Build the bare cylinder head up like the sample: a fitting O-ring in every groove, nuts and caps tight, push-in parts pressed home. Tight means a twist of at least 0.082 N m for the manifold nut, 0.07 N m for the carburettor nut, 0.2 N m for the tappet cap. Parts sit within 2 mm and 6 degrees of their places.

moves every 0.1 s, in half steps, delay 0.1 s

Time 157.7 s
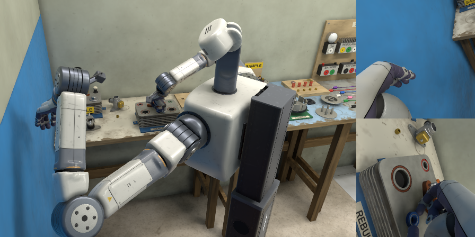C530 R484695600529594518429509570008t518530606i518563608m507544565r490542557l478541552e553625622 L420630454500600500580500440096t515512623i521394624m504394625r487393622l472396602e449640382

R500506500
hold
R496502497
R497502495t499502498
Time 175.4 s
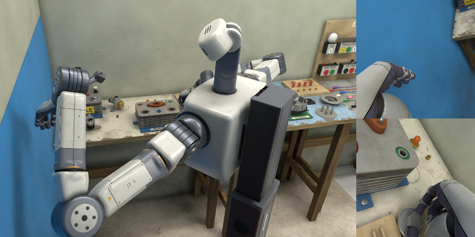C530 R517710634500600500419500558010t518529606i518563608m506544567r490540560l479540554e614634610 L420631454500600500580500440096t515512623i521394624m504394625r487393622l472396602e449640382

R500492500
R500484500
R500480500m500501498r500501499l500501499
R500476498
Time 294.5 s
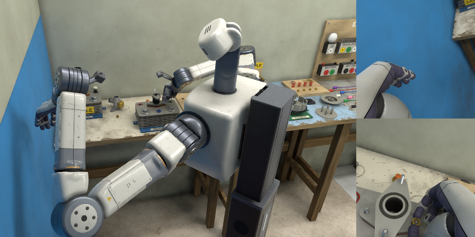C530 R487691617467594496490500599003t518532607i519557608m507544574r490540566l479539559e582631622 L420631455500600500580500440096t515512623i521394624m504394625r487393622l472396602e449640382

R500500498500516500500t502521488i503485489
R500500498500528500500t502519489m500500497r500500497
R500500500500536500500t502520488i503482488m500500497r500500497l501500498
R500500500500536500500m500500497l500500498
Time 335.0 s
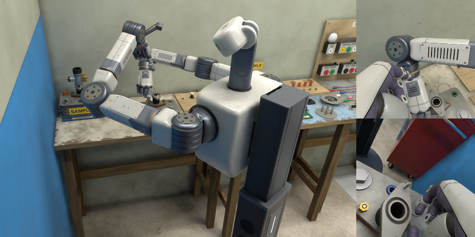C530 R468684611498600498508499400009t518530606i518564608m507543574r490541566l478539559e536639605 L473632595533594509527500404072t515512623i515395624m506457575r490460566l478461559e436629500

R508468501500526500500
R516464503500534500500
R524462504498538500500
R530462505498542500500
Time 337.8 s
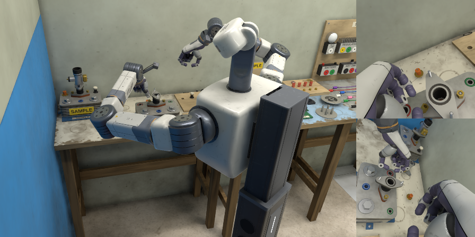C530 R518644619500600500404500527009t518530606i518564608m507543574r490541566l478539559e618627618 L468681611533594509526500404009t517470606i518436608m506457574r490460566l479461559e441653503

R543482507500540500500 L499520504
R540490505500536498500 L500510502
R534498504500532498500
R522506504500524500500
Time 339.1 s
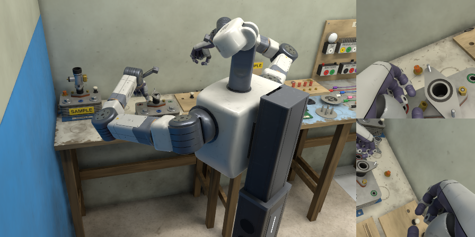C530 R530642621500600500423500563009t518530606i518564608m507543574r490541566l478539559e625626615 L468686612533594509526500404009t517470606i518436608m506457574r490460566l479461559e442656504

L508528501
L506522501
hold
hold
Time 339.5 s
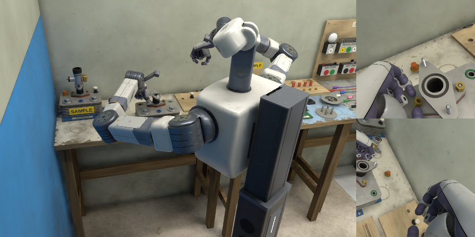C530 R530642621500600500423500563009t518530606i518564608m507543574r490541566l478539559e625626615 L469690612533594509526500404009t517470606i518436608m506457574r490460566l479461559e443658504

hold
L510500504t500499500i500501500
L517500507t501494498i501506498m500500498r500500498l500500499
L518502515t500498499i500502499m500500499r500500499l500501500
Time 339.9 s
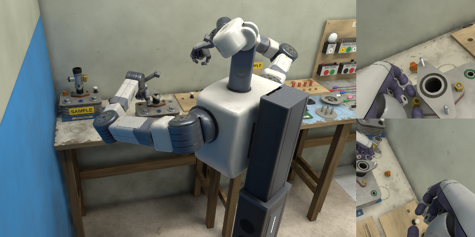C530 R529642621500600500423500563009t518530606i518564608m507543574r490541566l478539559e625626615 L470690613533594509526500404008t517470606i518437607m506457574r490460566l479461559e443658504

L504502521t501493497i501507497m500500498r500500498l500500498
L476500510t500500501i500501500m500500501r500500501l500500501
L451500492t501496499i501505499m500500499r500499498l500499499
L461500469t500504502i499496502m500500502r500500501l500500501e475496467
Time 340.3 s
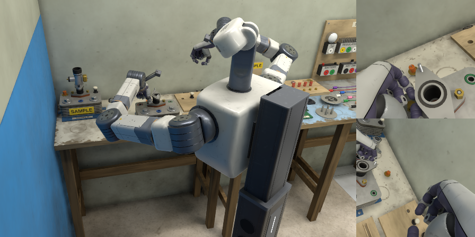C530 R530642621500600500423500563009t518530606i518564608m507543574r490541566l478539559e625626615 L469690615533594509526500403000t519464604i519442606m506457573r490460565l479461559e445658506

L485504457t495505502i499496502
L516500468t493510503
L547502496t496505502
L539500531t499501500
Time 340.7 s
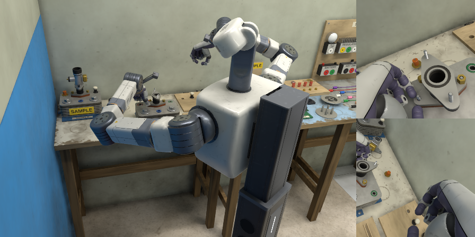C530 R529642621501600500422500563009t518530606i518564608m507543574r490541566l478539559e625626615 L469691609533594510527501404007t518469607i518437608m506457574r490460566l479461559e441658501

L511502542t500499500
L469500525
L446500495500500500500
L457500468t501499500
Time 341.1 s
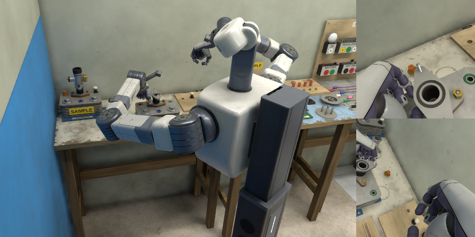C530 R530642621500600500423500563009t518530606i518564608m507543574r490541566l478539559e625626615 L470691615533594509526500403007t519469607i518438608m506457574r490460566l479461559e445657506

L485504457t497498499
L526502476
L554502505
L541500531
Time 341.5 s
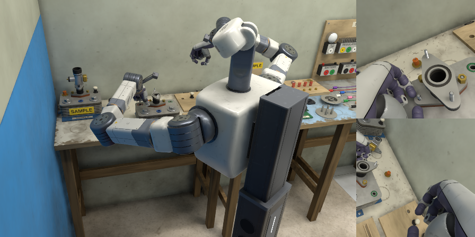C530 R529642621501600500422500563009t518530606i518564608m507543574r490541566l478539559e625626615 L469691610533594509527500404006t518468606i518437608m506457574r490460566l479461559e442659501

L507500540e520486536
L466500523
L446500497
L458500471
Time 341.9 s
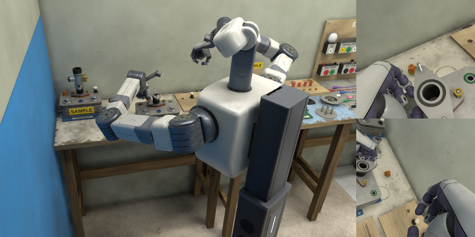C530 R530642621500600500423500563009t518530606i518564608m507543574r490541566l478539559e625626615 L470691615533594509526500403007t519469607i518438608m506457574r490460566l479461559e445657506

L485504457
L523502473t495498499
L552502503t499500500
L541500531
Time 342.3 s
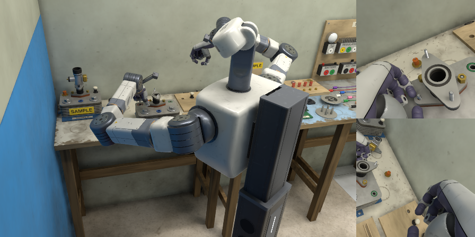C530 R529642621501600500422500563009t518530606i518564608m507543574r490541566l478539559e625626615 L470691610533594509527500404006t517468606i518437608m506457574r490460566l479461559e442658502

L509502542
L465500524
L446500497
L459500469e475496467
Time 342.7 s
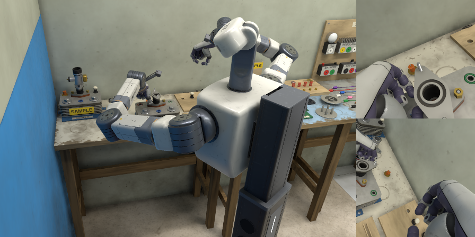C530 R530642621500600500423500563009t518530606i518564608m507543574r490541566l478539559e625626614 L469691615534594509526500403008t521470607i518438608m506457574r490460566l479461559e445658506

L485502457t496498499
L524502476
L552502505
L543500532
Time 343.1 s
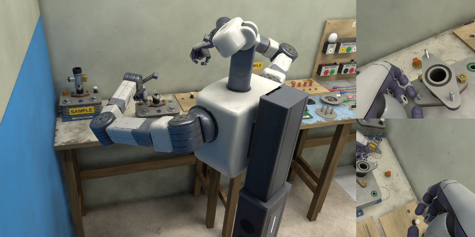C530 R529642621501600500422500563009t518530606i518564608m507543574r490541566l478539559e625626615 L469691609533594509527500404006t517468606i518437608m506457574r490460566l479461559e441658501

L509500542
L465500524
L444500496
L459500469t501499500
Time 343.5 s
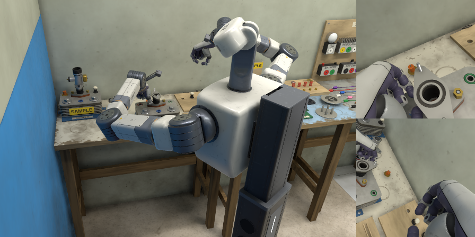C530 R530642621500600500423500563009t518530606i518564608m507543574r490541566l478539559e625626614 L469690615534594509526500403007t521469607i518438608m506457574r490460566l479461559e445657506

L485504455
L517506470
L548502502e506498511
L541500531
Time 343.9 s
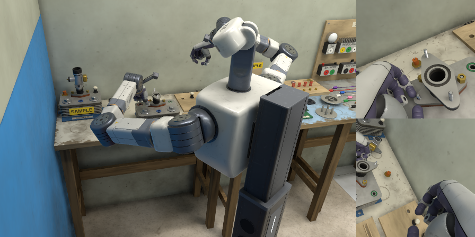C530 R529642621501600500422500563009t518530606i518564608m507543574r490541566l478539559e625626615 L469691609533594509527500404006t518467606i518437608m506457574r490460566l479461559e442659501

L511500542
L467500525
L446500497
L459500469
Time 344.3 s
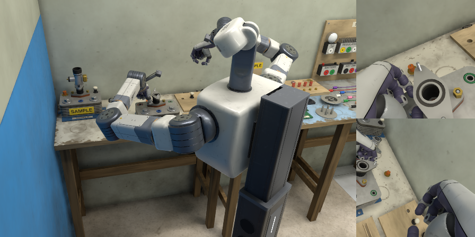C530 R530642621500600500423500563009t518530606i518564608m507543574r490541566l478539559e625626615 L469691615533594509526500403007t522469607i518437608m506457574r490460566l479461559e444657506

L483502457
L524504476t496498499
L552502505t499500500
L543500532
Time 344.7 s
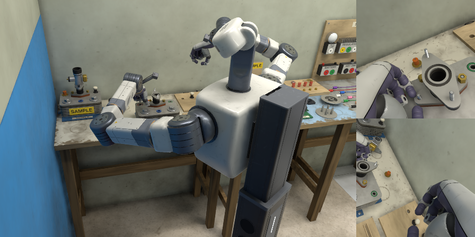C530 R529642621501600500422500563009t518530606i518564608m507543574r490541566l478539559e625626615 L469691609533594509527500404006t517468606i518437608m506457574r490460566l479461559e441658501

L509500542
L465500524
L444500496
L459500469
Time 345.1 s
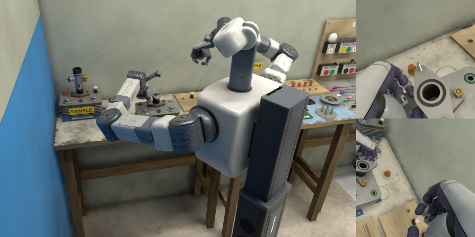C530 R530642621500600500423500563009t518530606i518564608m507543574r490541566l478539559e625626615 L470691615533594509526500403007t519469607i518438608m506457574r490460566l479461559e445658506

L483502457t496497498e473502459
L526504476
L554502505
L543500532
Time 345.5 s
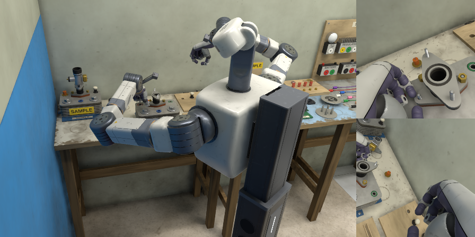C530 R529642621501600500422500563009t518530606i518564608m507543574r490541566l478539559e625626615 L469691610533594509527500404006t517468606i518437608m506457574r490460566l479461559e441658501

L509500540t500500501
L463500524
L443500498
L458500471
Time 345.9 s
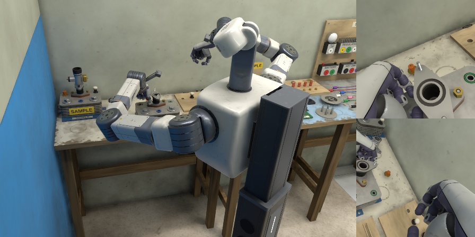C530 R530642621500600500423500563009t518530606i518564608m507543574r490541566l478539559e625626614 L469691615534594509526500403008t522470608i518438608m506457574r490460566l479461559e445658506

L483502457t495497498
L527502474
L552502503e506498511
L543500532
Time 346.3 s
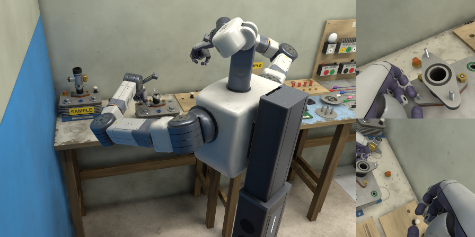C530 R529642621501600500422500563009t518530606i518564608m507543574r490541566l478539559e625626615 L470691610533594509527500404006t517467606i518437608m506457574r490460566l479461559e442659502

L509500542t500501500
L466500523t501501500
L444500496
L459500469
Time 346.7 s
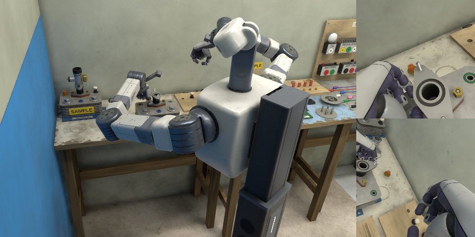C530 R530642621500600500423500563009t518530606i518564608m507543574r490541566l478539559e625626615 L470691615533594508526500403007t519469607i518438608m506457574r490460566l479461559e445657506

L483500457t495497499
L526502476t497498499
L552502505
L543502532
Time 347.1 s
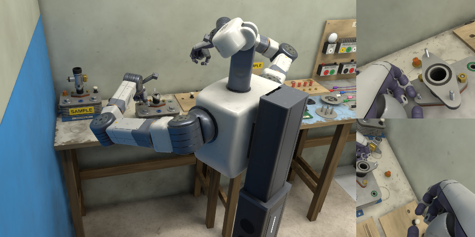C530 R529642621501600500422500563009t518530606i518564608m507543574r490541566l478539559e625626615 L469691609533594509527500404006t517468606i518437608m506457574r490460566l479461559e441658501

L509500542
L465500524
L444500496
L459502469e476498465
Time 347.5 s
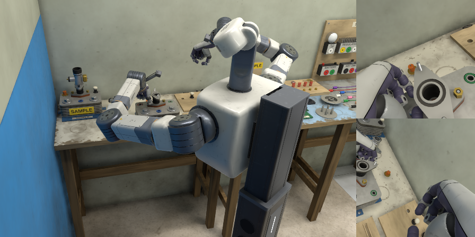C530 R530642621500600500423500563009t518530606i518564608m507543574r490541566l478539559e625626615 L470691615533594509526500403007t519469607i518438608m506457574r490460566l479461559e445658506

L477502455
L500502467
hold
hold
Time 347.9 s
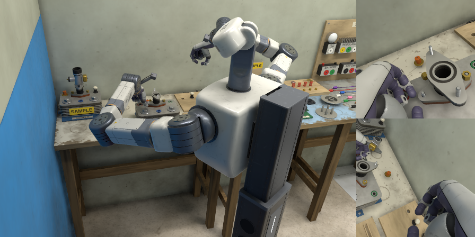C530 R529642621501600500422500563009t518530606i518564608m507543574r490541566l478539559e625626615 L466692608533594509527500404006t517468606i518438608m506457574r490460566l479461559e441658500

hold
hold
L527500509
L552500519
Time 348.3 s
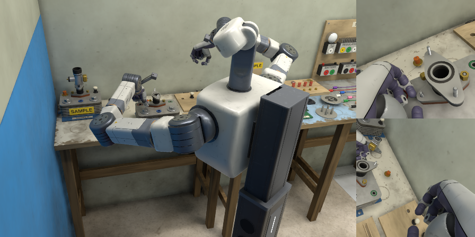C530 R529642621500600500423500563009t518530606i518564608m507543574r490541566l478539559e625626615 L468691609533594509527500404006t517468606i518438608m506457574r490460566l479461559e441658500

L543500534
L507500540
L464498522
L444500496
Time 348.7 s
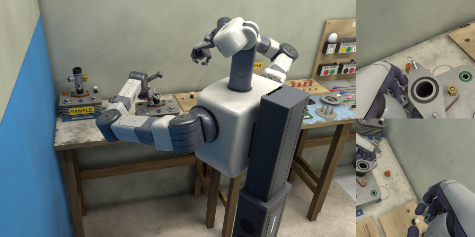C530 R530642621500600500423500563009t518530606i518564608m507543574r490541566l478539559e625626615 L472691615533594509526500403007t516469607i518438608m506457574r490460566l479461559e445658506

L458500471
L483502457
L528502476e489502484
L554502505
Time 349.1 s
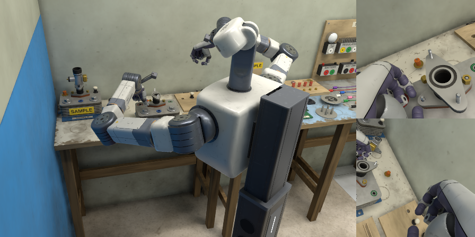C530 R529642621500600500423500563009t518530606i518564608m507543574r490541566l478539559e625626614 L466691609533594509527500404006t517468606i518438608m506457574r490460566l479461559e442658501

L543498534500494500500
L507500542500488500500
L464500520500482500500
L444500492500482500500
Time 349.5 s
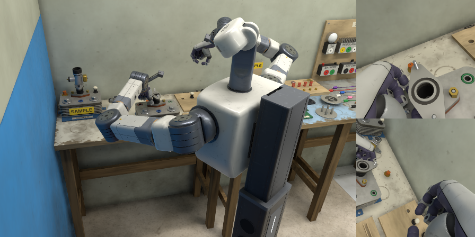C530 R530642621500600500423500563009t518530606i518564608m507543574r490541566l478539559e625626615 L472691615532594511532500405007t516469607i518438608m506457574r490460566l479461559e445658506

L461500465500482500500
L489502456500482502500t497499499i500499500
L534502481500484500500t499500499
L552502515500484500500t500500499i500501500
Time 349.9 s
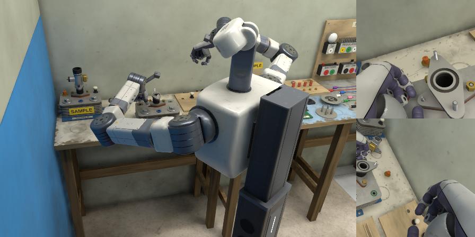C530 R529642621500600500423500563009t518530606i518564608m507543574r490541566l478539559e625626615 L467691609531594515543500410007t518469607i518437608m506457574r490460566l479461559e441659500

L534500540498484500500t500497499i500504499m500500499
L495500542498484500500t500492497i501508496m500500497r500500498l500500498e520486536
L459498513500490500500t502488495i502510494r500500497l501500497
L450502483t502500501i500498501m500500501r500500501l500500501
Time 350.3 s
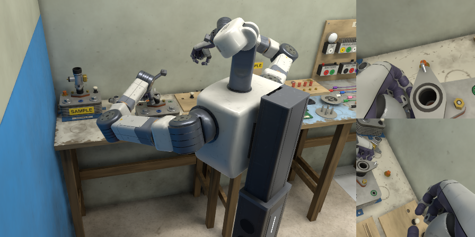C530 R530642621500600500423500563009t518530606i518564608m507543574r490541566l478539559e625626615 L470691615529594518553500415000t517463604i519444605m507457572r490460564l479461558e445658506

L470500460t500505502l500500502
L502506456t497508504r500500502l500500502
L537504486
L549502521t500501501
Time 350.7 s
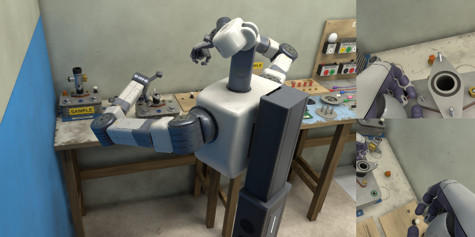C530 R529642621500600500423500563009t518530606i518564608m507543574r490541566l478539559e625626615 L467691609529594518554500416004t518467606i518439608m507457574r490460566l479461559e442659501

L531500542
L495498542500502500500
L460498518502510500500
L449502489500520500500e478490474
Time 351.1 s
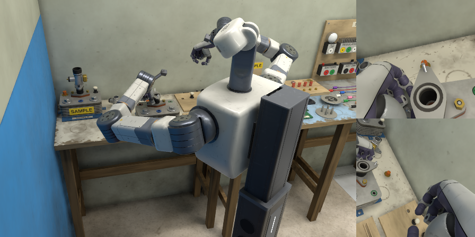C530 R530642621500600500423500563009t518530606i518564608m507543574r490541566l478539559e625626615 L471691615529594518552500415005t517468607i518438608m507457574r490460566l479461559e446659506

L466502464500526500500e469494458
L489500456500528500500t496498498
L522502475500528498500t495497498
L549500508500530500500t499499499
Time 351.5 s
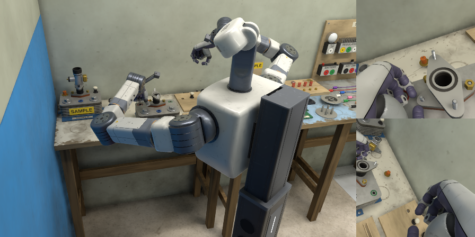C530 R530642621500600500423500563009t518530606i518564608m507543574r490541566l478539559e625626615 L467691609532594512536500407005t518468606i518438608m507457574r490460566l479461559e441658501

L541500535500530500500
L521500544500530500500i500502500
L471498527500528500500
L444498505502528500500t501499500
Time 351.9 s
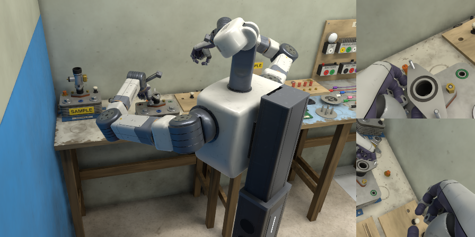C530 R530642621500600500423500563009t518530606i518564608m507543574r490541566l478539559e625626615 L471691615534594504514499401005t517468606i518439608m507457574r490460566l479461559e446657508

L453502478500526500500
L474504461500524502500t495499500
L508508465500516500500t493502501
L538502482500506498500t495503500i500498500
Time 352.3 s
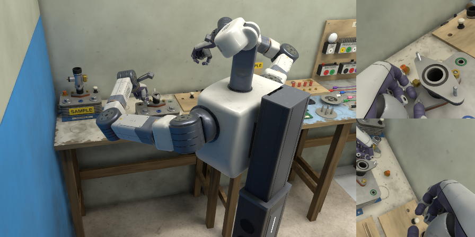C530 R530642621500600500423500563009t518530606i518564608m507543574r490541566l478539559e625626614 L467691611533594499499500400004t519466606i518439608m507457574r490460566l479461559e445657506

L530500505500488500500t499503500
L503498519500476500500i500500499e499490504
L485498516500480500500
hold
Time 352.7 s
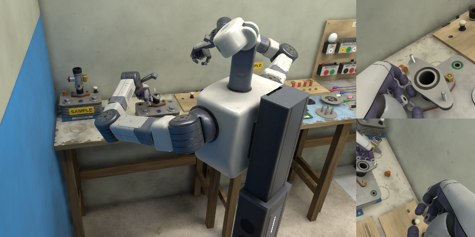C530 R530642621500600500423500563009t518530606i518564608m507543574r490541566l478539559e625626615 L470691612534594503508500400008t517469606i518437608m507457574r490460566l479461559e444658505

hold
hold
hold
hold
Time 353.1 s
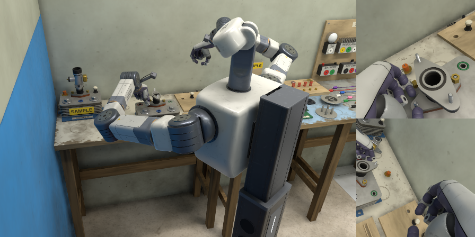C530 R529642621500600500423500563009t518530606i518564608m507543574r490541566l478539559e625626615 L469691612534594503509500400008t517469607i518437608m507457574r490460566l479461559e444657505

L500500500500494500500
L500500500500486500500
L500500500502478500500
L500500500502472500500
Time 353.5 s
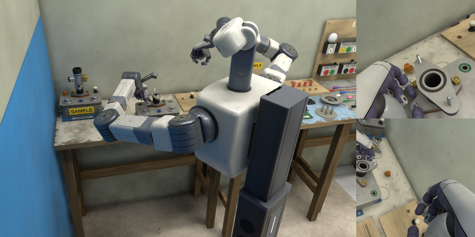C530 R529642621500600500423500563009t518530606i518564608m507543574r490541566l478539559e625626615 L469691612534594505515500401008t517469607i518437608m507457574r490460566l479461559e444657505

L500500498500466500500
L500500498500462498500
L500502498502460498500
L500502498503458496500
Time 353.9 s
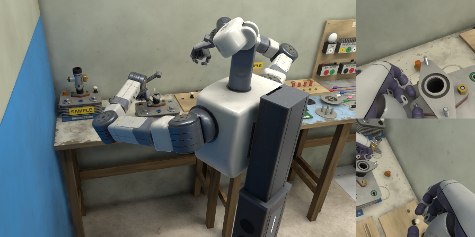C530 R530642621500600500423500563009t518530606i518564608m507543574r490541566l478539559e625626615 L469691612532594514539501408008t517469607i518437608m507457574r490460566l479461559e443658503

L500502498503458494500
L500500500503460494500
L500500500503464494500
L500500500503470494500
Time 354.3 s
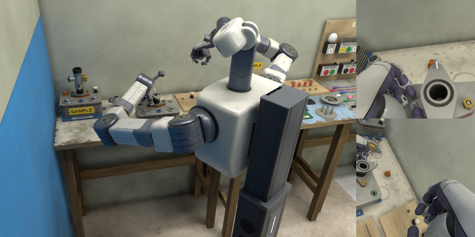C530 R530642621500600500423500563009t518530606i518564608m507543574r490541566l478539559e625626615 L469691613529592526565501424008t517469607i518437608m507457574r490460566l479461559e444661503

L500502498503476494500e505506505
L500500500501482496500t500495500i500505500
L500500500500490498500
Li500505500
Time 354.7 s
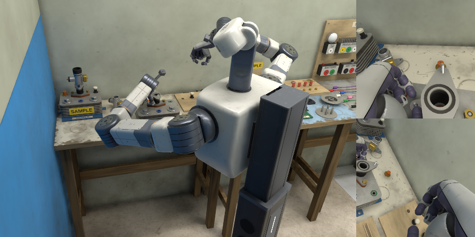C530 R530642621500600500423500563009t518530606i518564608m507543574r490541566l478539559e625626615 L469691613528591531574500433005t517467607i518439608m507457574r490460566l479461559e445662503

Li500505500
L500500500500502500500t501500500i500505500
Lt500504500i501505500
L498500500500504500500i501505500
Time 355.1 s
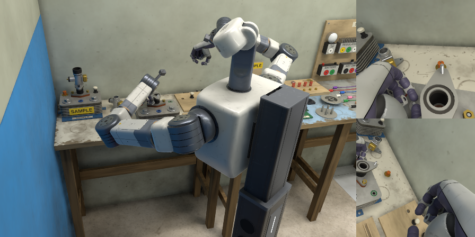C530 R530642621500600500423500563009t518530606i518564608m507543574r490541566l478539559e625626615 L469691613528591531574500433000t518465607i519445608m507457574r490460566l479461559e445662503

L498500500500516500500t500496497i501504497m500500499l500500499
L500500502500530500500t501487494i502509493m500500497r500500498l500500498
L500500502500538500500t502481490i503514489r500500497l501500497
L500498500500536500500t503482490i504516488m500500497
